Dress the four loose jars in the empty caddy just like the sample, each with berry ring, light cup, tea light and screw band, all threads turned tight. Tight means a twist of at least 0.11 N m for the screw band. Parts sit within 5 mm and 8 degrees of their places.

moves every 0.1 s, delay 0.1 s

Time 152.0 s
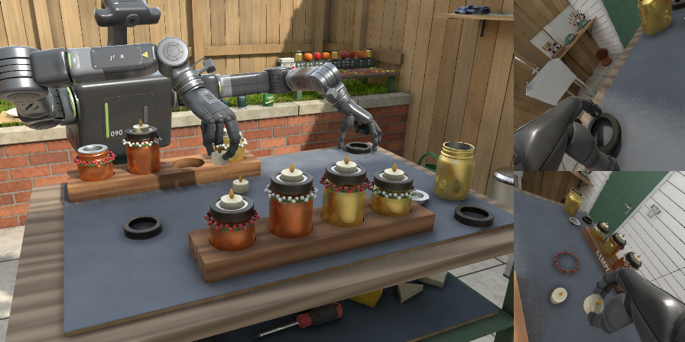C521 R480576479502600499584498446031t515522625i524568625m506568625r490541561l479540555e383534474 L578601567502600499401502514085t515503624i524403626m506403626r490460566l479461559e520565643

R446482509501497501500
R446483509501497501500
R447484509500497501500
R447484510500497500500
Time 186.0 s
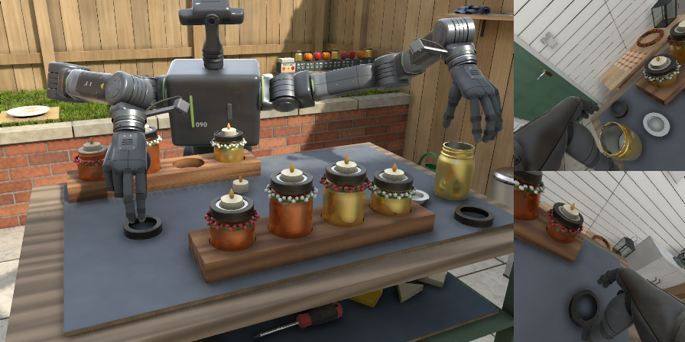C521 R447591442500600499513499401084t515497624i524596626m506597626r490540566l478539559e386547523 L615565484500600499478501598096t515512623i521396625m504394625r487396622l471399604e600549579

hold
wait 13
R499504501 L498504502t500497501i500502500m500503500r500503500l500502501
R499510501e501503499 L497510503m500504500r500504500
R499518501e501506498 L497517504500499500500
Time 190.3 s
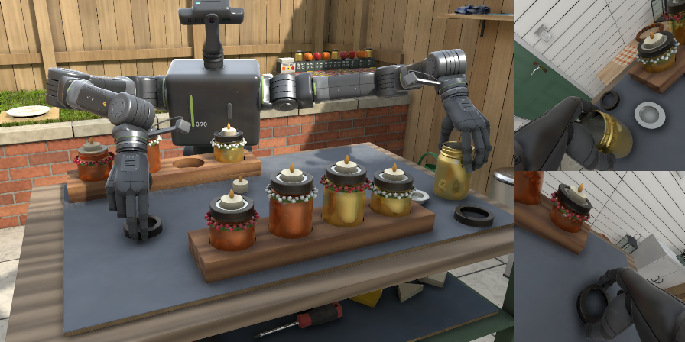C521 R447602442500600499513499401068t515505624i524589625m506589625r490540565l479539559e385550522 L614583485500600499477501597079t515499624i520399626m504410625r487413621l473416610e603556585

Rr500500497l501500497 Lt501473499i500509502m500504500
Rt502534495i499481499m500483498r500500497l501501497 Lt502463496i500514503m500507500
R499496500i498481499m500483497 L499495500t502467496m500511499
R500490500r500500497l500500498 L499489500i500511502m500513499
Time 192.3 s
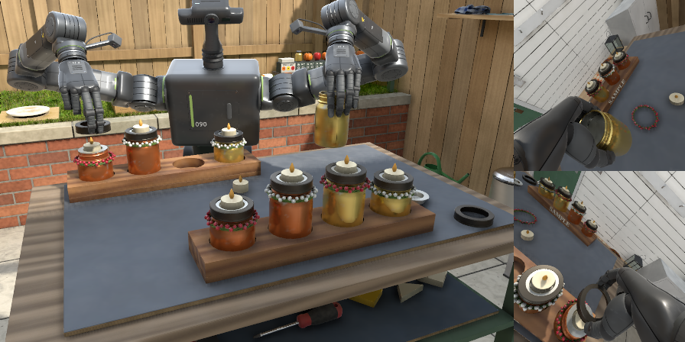C521 R410564489501600498549498413066t515506624i524588625m506588625r490542556l478542551e344545558 L542555498500600498509502600072t516494625i521404627m504409625r487408621l472407608e597540576

R494509507 L444486511500507500500i498510502m501512499e480477479
Rt504534495 L444486511500507501500e478481475
R501500501 L444486511500507501500
L443485512500507501500
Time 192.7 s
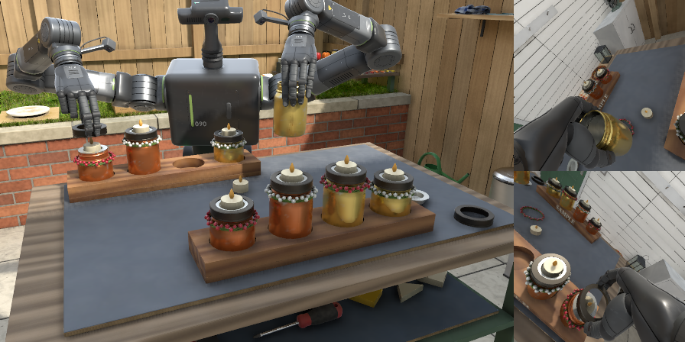C521 R407567492501600499551499414066t516506624i524588625m506587625r490542556l478542551e341548563 L518550502500600498519502598073t516494625i520403627m504409625r487408621l472407608e589530568

R500499502 L443486512500508500500
L443486512500508500500e466475482
L443487511500507500500e463476483
L444489511500507501500e462478485
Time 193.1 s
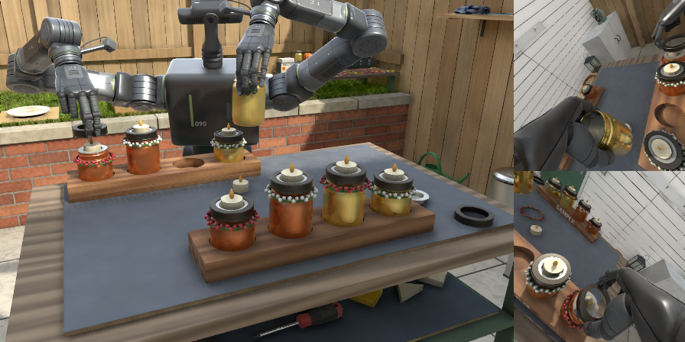C521 R407567492501600499551499414066t516506625i524588625m506587625r490542556l478542551e341548563 L495545507500600498530502595073t516494625i520404627m504409625r487408621l472407608e576520559

L444495512500507501500e461482484
L445503512500507501500e462486485
L449516511500507501500e465492484
Rt501535495m500484498 L456530509500506500500
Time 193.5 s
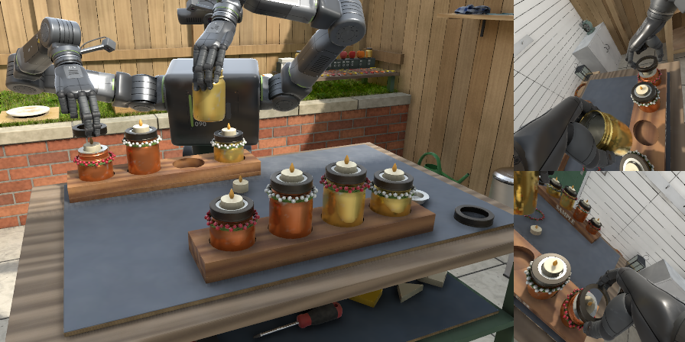C521 R407567492501600499551499414066t516506625i524588625m506587625r490542556l478542551e341548563 L471545511499600499539501592073t516494625i520404627m504409625r487408621l472406608e560512552

L469540506499504500500
L481546505499503501500
L492539503
L498528502e497506493
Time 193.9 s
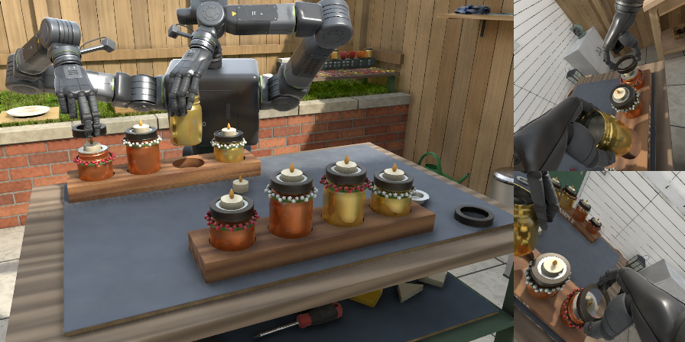C521 R407567492501600499551499414066t515506625i524588625m506587625r490542556l478542551e341548563 L459562513499600498544502590073t516494625i520404627m504409625r487408621l472407608e550513545

L500514501500500500500e498502497
L501504502e499501499
L501500501e500501499
hold
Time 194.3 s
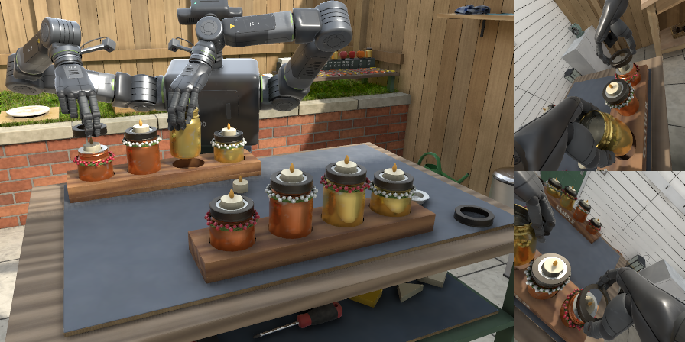C521 R407567492501600499551499414066t515506625i524588625m506587625r490542556l478542551e341548563 L458568513499600498545502589073t516495625i520404627m504409625r487408621l472407608e549515543

hold
hold
Lt500467495i500510502m501511499
R503499501 L503499502
hold
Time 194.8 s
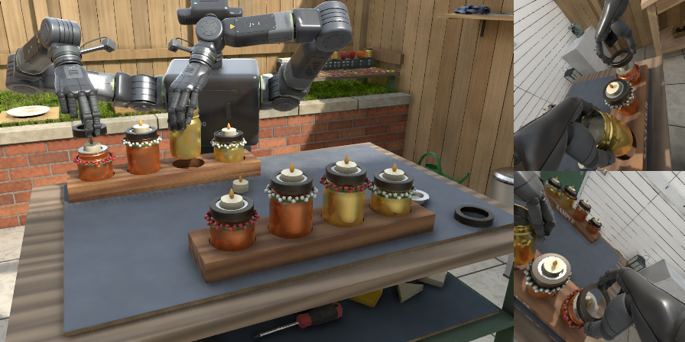C521 R407567492501600499551499414066t515506625i524588625m506587625r490542556l478542551e341548563 L458568513499600498545502590073t515494625i520404627m504409625r487408621l472407608e549515543

hold
R501498501
hold
L501498500
R502502499501500501500 L501501498504500498500
R503507496504499503500 L500505494508500495500t503467495m500511499
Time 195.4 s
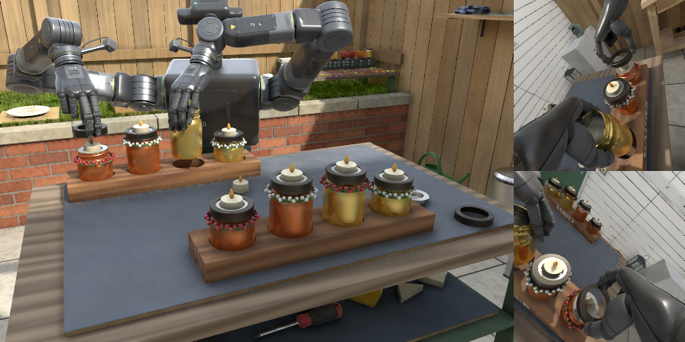C521 R408567492501600499551499414066t515506625i524588625m506587625r490542556l478542551e341548562 L459569513499600498545502590073t514494625i521404627m505409625r487408621l472407608e550515543

R503512495508499505500 L499509493510500494500
R502514495510500506500 L498510494508500495500
R503513498508500505500 L499508497505500498500
R503510500505500504500 L500506500
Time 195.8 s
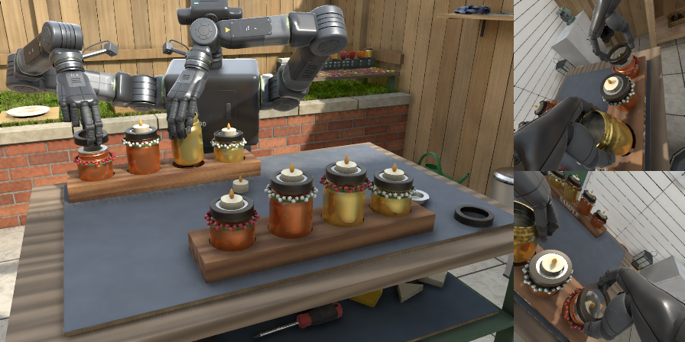C521 R408571490495600509551510415066t515506625i524588625m506587625r490542556l478542551e344546557 L458572511506599510544488589072t515494625i521404627m504409625r487408621l472407608e545518539

R502507501503500502500 L501503501500500500500
R501505501 L501501500
R499503502 L500501499499500500500
R498501504 L501501500
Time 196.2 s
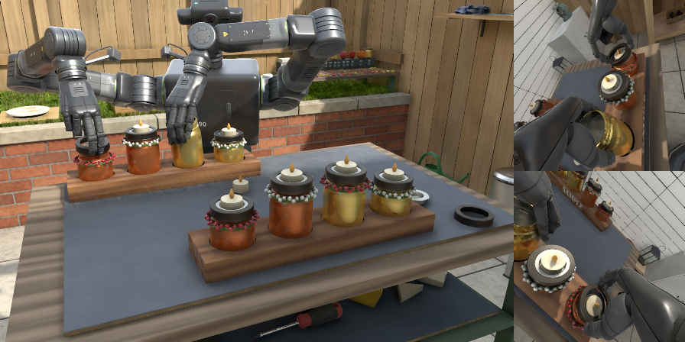C521 R409575490492599514551516416066t515506625i524588625m506587625r490542556l478542551e346546555 L458575510507599512544486589073t516494625i521404627m504409625r487408621l472407608e545519538

R499500505497500499500 L502502503497500502500
R500500505495500497500 L503502505495500503500
R500500504493500496500 L504504506494500503500e506496506
R500500502492500495500 L504505507494500503500
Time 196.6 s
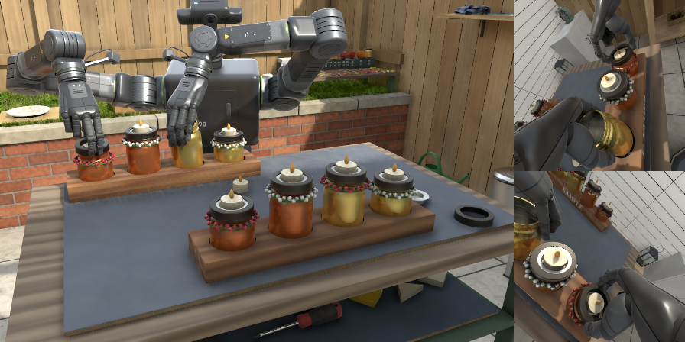C521 R408576491494599511551513415066t515506625i524588625m506588625r490542556l478542551e344548558 L458576511505600508544490589073t516495625i521404627m504409625r487408621l472407608e546519539

R500500501492501495500 L503506506495500502500
R501500501493500496500 L502505504497500502500
L502504502
R501499501498500499500 L502502502
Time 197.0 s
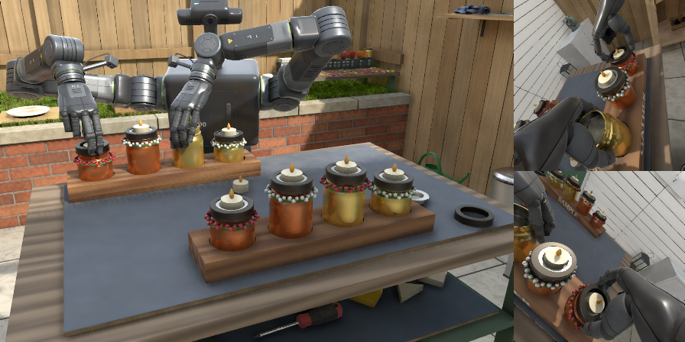C521 R408577491500600500551500414066t515506625i524588625m506587625r490542556l478542551e340552562 L459579512502600502544498590073t516494625i521404627m504409625r487408621l472407608e548518540

L501500501
hold
hold
hold
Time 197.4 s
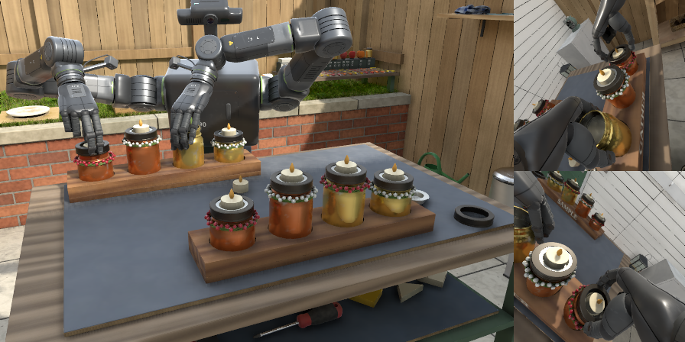C521 R408577491501600498551498414066t515506625i524588625m506587625r490542556l478542551e340552563 L459580512502600502545498590073t516494625i521404627m504409625r487408621l472407608e548519540

L501501501t500480499i499506501m500507500
Lt500497500i500501500m500501500
Lt500501500i500499500m500499500r500499500l500499500
Li500498500m500498500r500498500l500498499
Lt501500500m500497500r500497500
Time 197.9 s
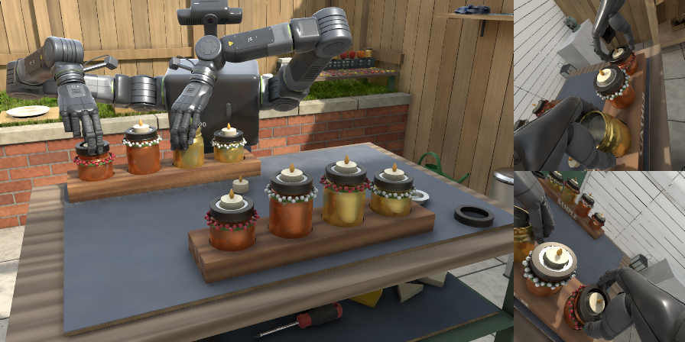C521 R408577491501600498551498414066t515506625i524588625m506587625r490542556l478542551e340552563 L459580512501600501545498589077t515498625i521404627m504409625r487408621l472407608e548519540

L501498501t500501500m500497500r500497500l500496498
R501500501 L501492501t500509500i500497499m500491500r500492500l500493497
R501501501 L501484501t500514499i500495499m500487500r500488500l500491496
R501503501 L501474501t500512498i500494498r500491500
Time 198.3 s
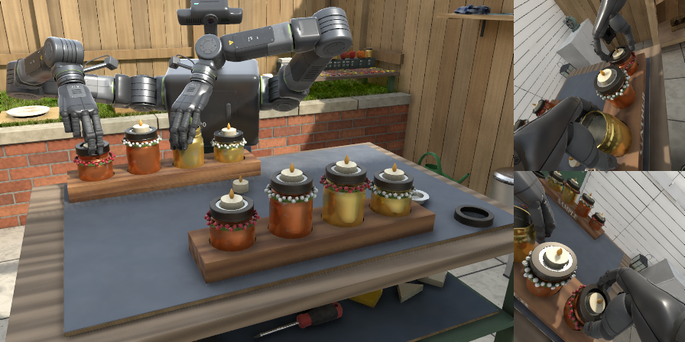C521 R408577491501600498551498414066t515506625i524588625m506587625r490542556l478542551e340552563 L459579512501600502545498590087t516504625i521401626m504402626r487401622l473403606e548519540

R501503501500501500500 L501466501r500495500l499494497
R501503501500506500500e500497502 L503458500i500497499e501488511
R501504501500514500500 L508457498e504488513
R501504501500527500500 L523473491499499500500i501496499
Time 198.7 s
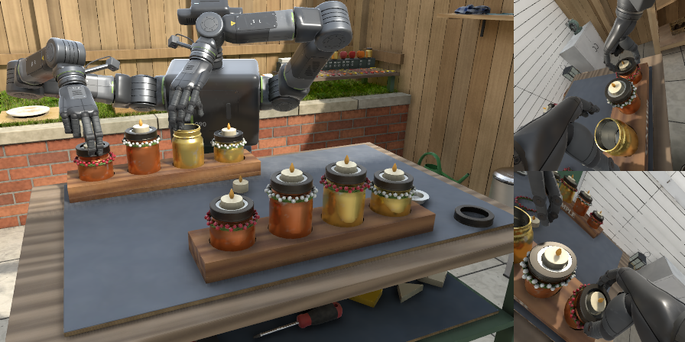C521 R408578491501600498547498411066t515506625i524588625m506587625r490542556l478542551e340552563 L460564512501600501545498590096t516512623i520398625m504394625r487393622l472396602e549515543

R501504501500539500500 L539494484499498500500
R502505501501548500500t504534494m500484497 L549514480i500498499
R501505501500553500500e523476475 L549524480500498501500
R501504501500556500500 L548529480499498501500
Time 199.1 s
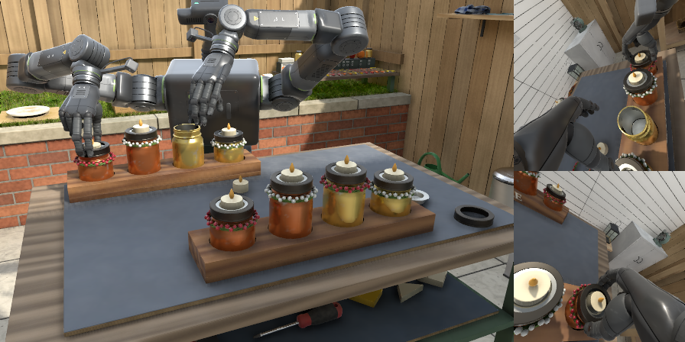C521 R408578491500600499492499400066t514506624i524588625m506587625r490542556l478542551e343547559 L475564506501600501543499590096t516513623i521395624m504394625r487393622l472396602e560518547

R501504501500556500500e536472467 L548529480499498501500e537526511
R502505501501556500500e542465471 L548530480499498500500
R502505501501556501500e549452480 L548529480499498500500
R502504501501555501500e554448488 L547528480
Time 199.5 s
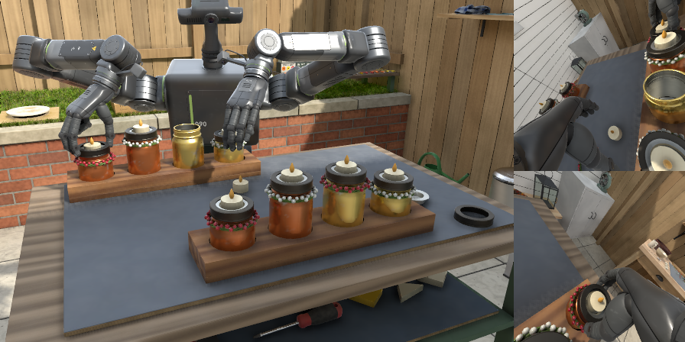C521 R408578491500600499424499435066t514506624i524588625m506587625r490542556l478542551e356535548 L495576497500600500540500592096t515513623i521394624m504394625r487393622l472396602e576530551

R501504501500556501500e552462487 L547529480499498501500
R501504500500556500500e547478485 L544527481
R501504500501555500500e540490483 L539523484499498500500
R500504500501552500500e533496485 L528517488
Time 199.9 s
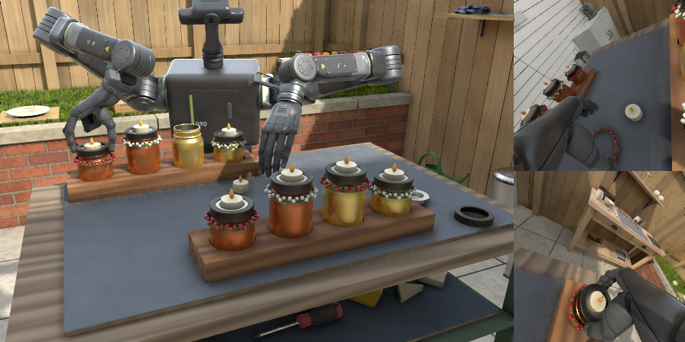C521 R409578491498600500400498507066t515507624i524588625m506588625r490542556l478542551e376519543 L514588489499600499538502592096t515513623i521394624m504394625r487393622l472396602e588541557

R500504500500547500500e528497488 L518510493
R500504500500535500500e518500492 L508504497
R500504500500522499500
R500504500500511499500
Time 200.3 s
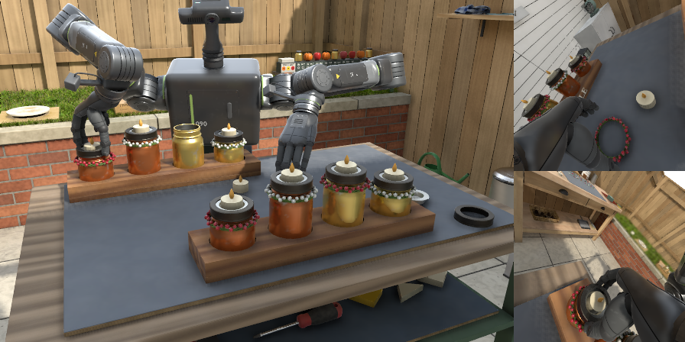C521 R409578491498600501421498561066t515507624i524588625m506588625r490542556l478542551e387517539 L521592486499600498537502593096t515513623i521394624m504394625r487393622l471396602e591545560

hold
hold
hold
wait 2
L497499500
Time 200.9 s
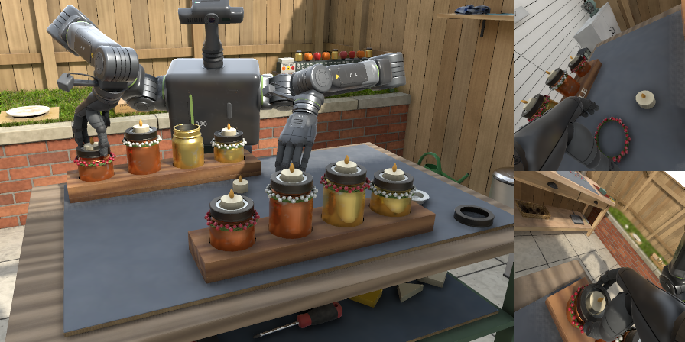C521 R409578491499600501425498566066t516507624i524588625m506588625r490542556l478542551e388518538 L521592486499600498537502593096t515513623i521394624m504394625r487393622l471396602e591545560

hold
hold
hold
L499499501
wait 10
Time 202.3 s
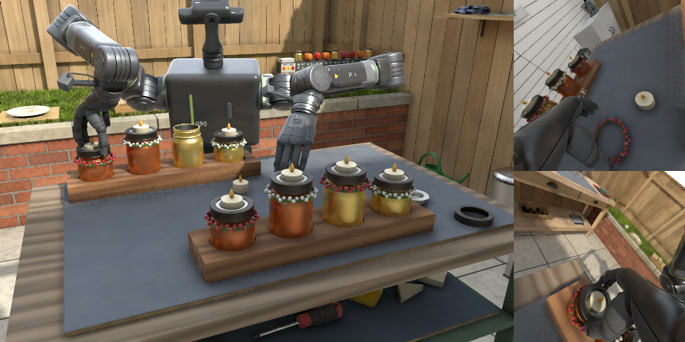C521 R409578491499600501425498566066t516507624i524588625m506588625r490542556l478542551e388518538 L520592486499600498537502593096t515513623i521394624m504394625r487393622l471396602e591545559

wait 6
Li501500500r500501500
Li502500500m501500500r500520501l501508504
Lm502500500r501552487l504537506
Li502500500r503562457l507561486
Lr503541447l506553460
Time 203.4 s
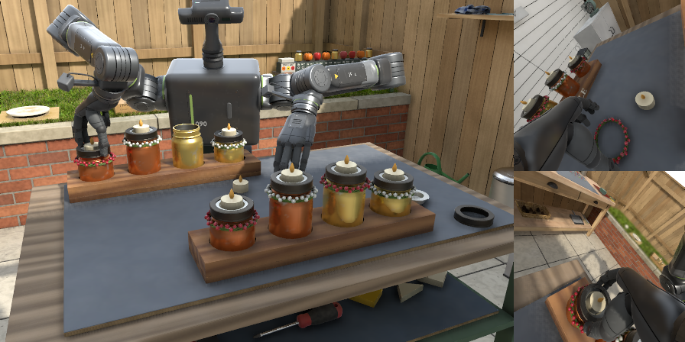C521 R409578491499600501425499566066t516507624i524588625m506588625r490542556l478542551e388518538 L520592486499600498537502593096t515513623i523394624m505394625r488433616l474421609e591545559

Rt502534495i498481499 Lr501514464l502526454
Lr500501487l501504471
hold
Lr501500498l500499497
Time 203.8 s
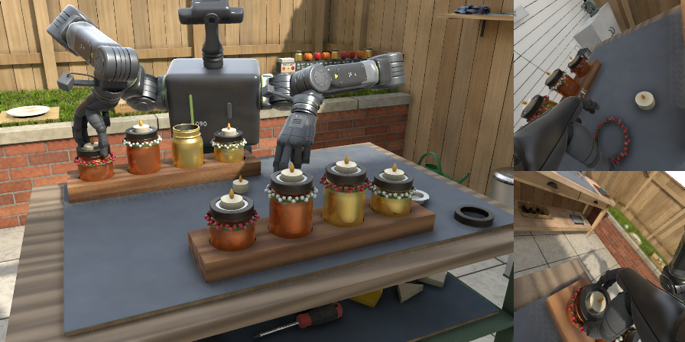C521 R409578491499600501425499566066t516506624i524588625m506588625r490542556l478542551e388518538 L520592486499600498537502593096t516513623i524394624m506394625r490460570l478461561e591545559

Lr500500498l501500499
Lr500500498
Lr500500498
Lr500500498
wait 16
R499500500t500523498i499487500m500489499 L500503500
R499497500t500505500i500497500m500497500 L501507500
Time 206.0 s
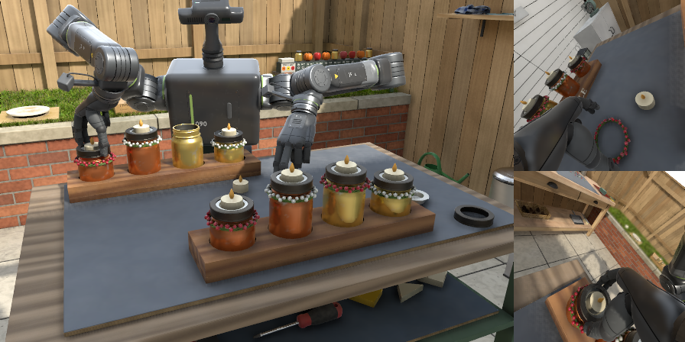C521 R409578491499600501425499566066t516506624i524588625m506588625r490542556l478542551e388518538 L520592486499600498537502593096t516513623i524394624m506394625r490460567l479461560e591545559

Rt500499500i500501500m500501500 L502512500
R500498500500499500500t501499500i500501500m500501500 L502514500
R500498501500494500500t501499500i500502500m500502500 L501515500
R500498501500486500500t501498500i500502500m500502500e500495504 L500514501
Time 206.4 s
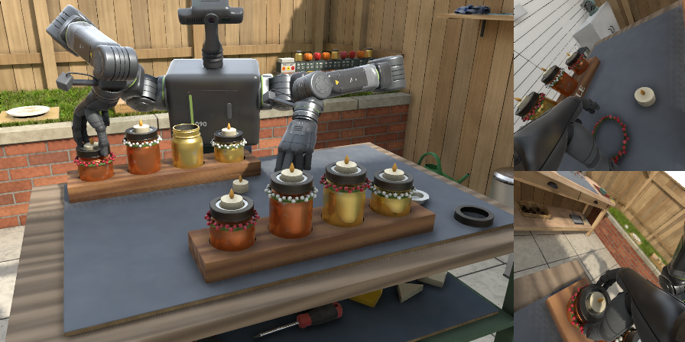C521 R409578491499600501424498565071t515504624i524590625m506589625r490542556l478542551e388517538 L521597486499600498537502593096t516513623i524394624m506394625r490460567l479461560e592547560

R499499501500473500500t500493500i500506500m500506500r500499502l500499501 L500510501
R499499501500462500500t500491500i499507500m500511500r500497503l501497503 L500507501
R499500501500453500500t499494500i500507500m500511500r500499506l500498505e482493516 L500504501
R499499501499448500500i500502500m500503500r500499504l500499503 L499501501
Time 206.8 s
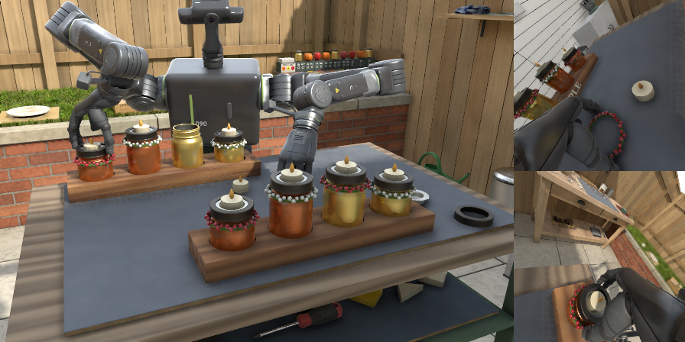C521 R409578491498600501406498535084t515498624i524596625m506596625r490541558l478540552e385515541 L521602486499600498537502593096t516513623i524394624m506394625r490460567l479461560e592549559

R499499501500446500500t500501500i500498500m500497500r500500503l500500502
R499499501500445500500m500495500r500500502l501500502e456513519
R500500501500445500500r500500502e449526517 Lm501500500
R499500501500446500500r500500502
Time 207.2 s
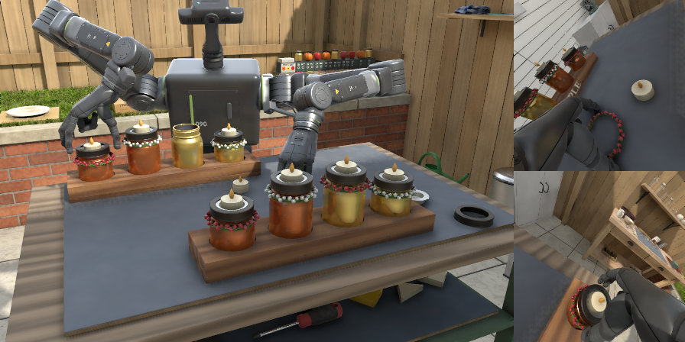C521 R409578491498600500408498461086t515496624i524597625m506598625r490540562l478539556e372516549 L521602486499600498537502593096t516513623i524394624m506394625r490460567l479461560e592550559

R499500500500445500500r500500502l500500502
R499499501500445500500r500500502
R499499501500445500500l500500502
R499499501500446500500
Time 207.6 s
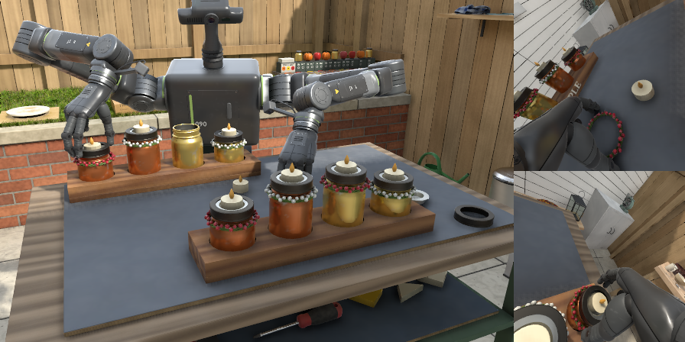C521 R409578491499600499463499407085t515497624i524597625m506597625r490540565l479539558e352529559 L521602486499600498537502593096t515513623i524394624m506394625r490460567l479461560e592550559

R499500501500448500500e476530519
R500499500500455499500
R500499500500467499500
R500499500499478499500
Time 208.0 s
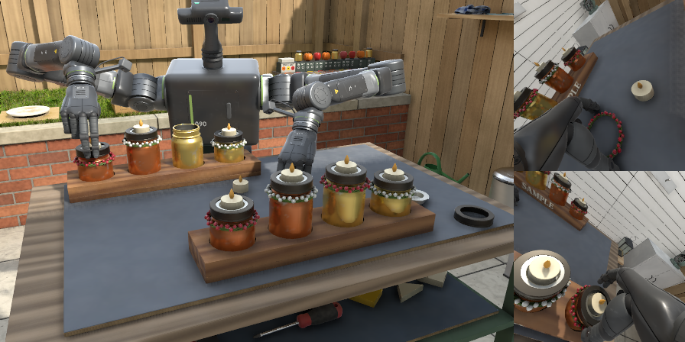C521 R409578491500600499533499406085t515497624i524597625m506597625r490540566l479539560e342541566 L521602486499600498537502593096t515513623i524394624m506394625r490460567l479461560e592550559

R500499501500489500500
hold
R501499501500500500500
hold
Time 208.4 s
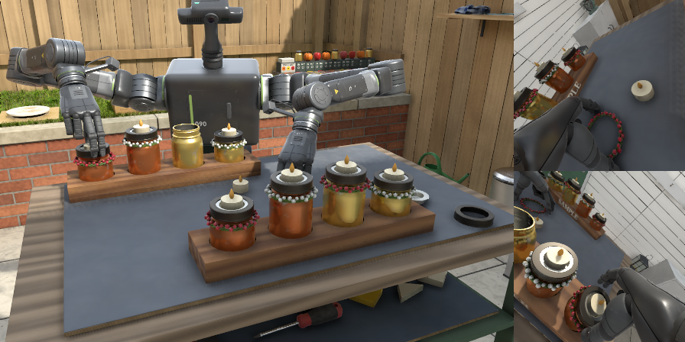C521 R409577491501600499552498415085t515497624i524597625m506597625r490540566l479539560e341544566 L521602486499600498537502593096t515513623i524394624m506394625r490460567l479461560e592550559

R500500501
hold
hold
R499499501
hold
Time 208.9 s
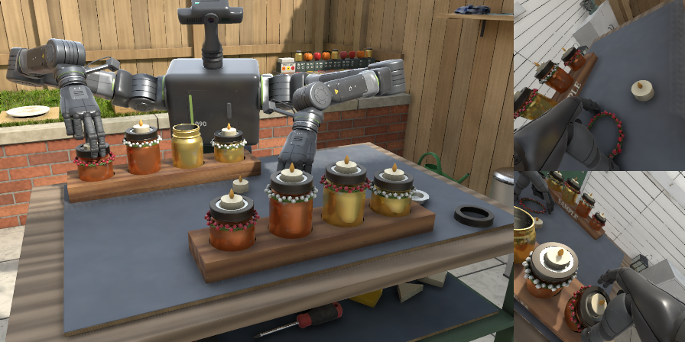C521 R409578491501600498551498414085t515497624i524597625m506597625r490540566l479539560e340544566 L521602486499600498537502593096t515513623i524394624m506394625r490460567l479461560e592550559

hold
hold
Lm501500501
hold
hold
R500500501
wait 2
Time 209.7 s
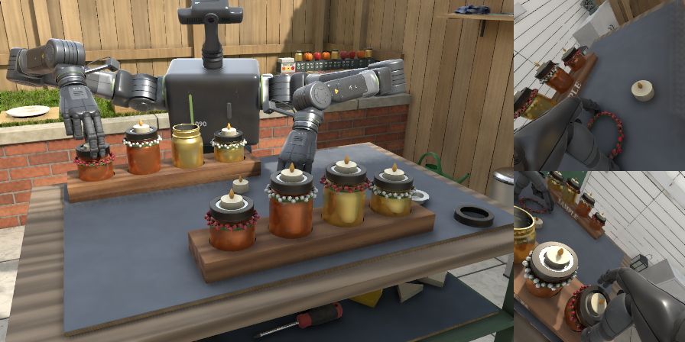C521 R409578491501600498551498414085t515497624i524597625m506597625r490540566l479539560e340544566 L521602486499600498537502593096t515513623i524394624m506394626r490460567l479461560e592550559

hold
hold
Lm501499499
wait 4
Lt499499500
hold
hold
hold
Lm500500501
hold
hold
Lt501500500
Rt500507500i500494500m500495500
hold
